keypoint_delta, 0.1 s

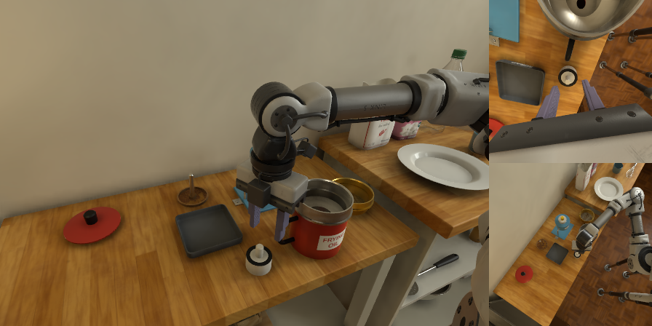R 51 367 382, 0 100 -1, 79 -1 -61, 44. Camera 474, 1 52 85, 100 -3 0

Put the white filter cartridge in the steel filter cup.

R494516498498499502498501501
